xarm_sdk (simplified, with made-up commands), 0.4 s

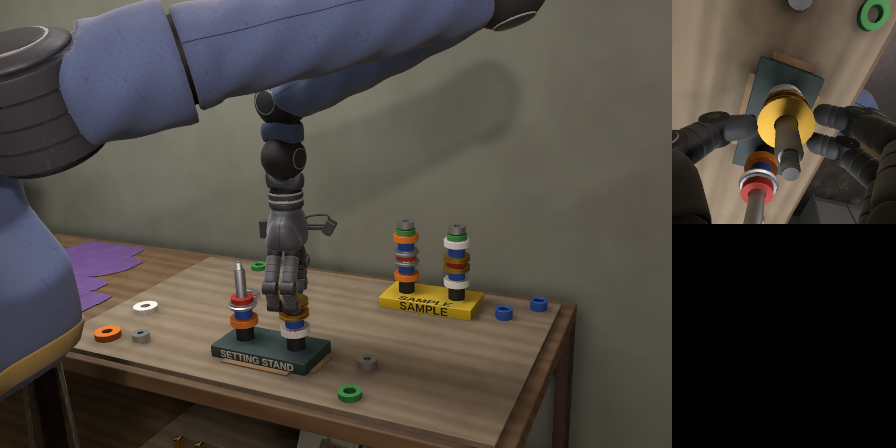R 544 -282 122, -3 0 -100, -98 -20 3, 48, tips 0 -36 159, 15 36 162, -15 33 160. Base. Camera -484 -818 612, 88 38 -29, 38 -92 -5
arm.set_servo_cartesian([544.5, -281.7, 121.8, 178.5, 0.1, -78.6])
arm.set_gripper_position(270)
arm.move_thumb(0.0, -35.9, 158.8)
arm.move_index(15.2, 36.3, 162.0)
arm.move_middle(-15.2, 33.5, 160.2)
base.move(0.0, 0.0, 0.0)

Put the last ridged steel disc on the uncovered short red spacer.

arm.set_servo_cartesian([544.5, -281.3, 123.8, 178.5, 0.2, -78.6])
arm.set_gripper_position(312)
arm.move_thumb(0.0, -39.3, 164.4)
arm.move_index(15.2, 39.7, 167.4)
arm.move_middle(-15.2, 39.8, 167.1)
